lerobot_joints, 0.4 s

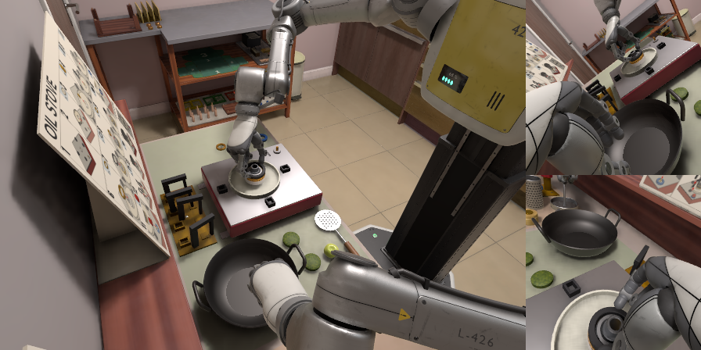R joints 34 69 -56 122 63 -42 37, 532 -227 109, -23 25 -94, 86 50 -8, 31, tips 14 18 125, 17 82 125, 7 48 68, -11 46 60. L joints 55 48 -51 86 110 -62 -57, 666 141 158, 0 -20 -98, 1 98 -20, 26, tips 15 -30 134, 25 -71 135, 7 -72 135, -11 -43 71. Torso joints 793. Base. Camera 799 350 699, -32 -64 -69, -90 44 1
{"right_j1.pos": 34.1, "right_j2.pos": 69.4, "right_j3.pos": -56.5, "right_j4.pos": 122.5, "right_j5.pos": 62.6, "right_j6.pos": -42.4, "right_j7.pos": 36.8, "right_grip.pos": 30, "right_thumb_x.pos": 14.0, "right_thumb_y.pos": 17.8, "right_thumb_z.pos": 125.2, "right_index_x.pos": 16.6, "right_index_y.pos": 81.6, "right_index_z.pos": 125.3, "right_middle_x.pos": 6.7, "right_middle_y.pos": 48.2, "right_middle_z.pos": 68.0, "right_ring_x.pos": -10.8, "right_ring_y.pos": 46.5, "right_ring_z.pos": 60.0, "left_j1.pos": 55.2, "left_j2.pos": 47.8, "left_j3.pos": -51.0, "left_j4.pos": 85.8, "left_j5.pos": 110.1, "left_j6.pos": -62.0, "left_j7.pos": -56.6, "left_grip.pos": 25, "left_thumb_x.pos": 15.1, "left_thumb_y.pos": -29.6, "left_thumb_z.pos": 134.0, "left_index_x.pos": 25.4, "left_index_y.pos": -71.2, "left_index_z.pos": 135.3, "left_middle_x.pos": 6.6, "left_middle_y.pos": -71.6, "left_middle_z.pos": 135.0, "left_ring_x.pos": -11.1, "left_ring_y.pos": -43.3, "left_ring_z.pos": 70.8, "t1.pos": 793.3, "forward.pos": 0.0, "left.pos": 0.0, "turn_left.pos": 0.0}

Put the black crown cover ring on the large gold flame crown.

{"right_j1.pos": 32.0, "right_j2.pos": 69.5, "right_j3.pos": -55.8, "right_j4.pos": 122.5, "right_j5.pos": 60.6, "right_j6.pos": -39.5, "right_j7.pos": 36.5, "right_grip.pos": 15, "right_thumb_x.pos": 16.0, "right_thumb_y.pos": 40.8, "right_thumb_z.pos": 119.1, "right_index_x.pos": 19.4, "right_index_y.pos": 61.5, "right_index_z.pos": 118.5, "right_middle_x.pos": 6.7, "right_middle_y.pos": 48.2, "right_middle_z.pos": 68.0, "right_ring_x.pos": -10.8, "right_ring_y.pos": 45.7, "right_ring_z.pos": 60.6, "left_j1.pos": 55.3, "left_j2.pos": 47.8, "left_j3.pos": -51.0, "left_j4.pos": 85.8, "left_j5.pos": 110.1, "left_j6.pos": -62.0, "left_j7.pos": -56.7, "left_grip.pos": 25, "left_thumb_x.pos": 15.3, "left_thumb_y.pos": -29.3, "left_thumb_z.pos": 133.5, "left_index_x.pos": 25.4, "left_index_y.pos": -71.4, "left_index_z.pos": 135.4, "left_middle_x.pos": 6.6, "left_middle_y.pos": -71.8, "left_middle_z.pos": 135.1, "left_ring_x.pos": -11.1, "left_ring_y.pos": -43.3, "left_ring_z.pos": 70.9, "t1.pos": 793.3, "forward.pos": -0.1, "left.pos": 0.1, "turn_left.pos": 0.0}
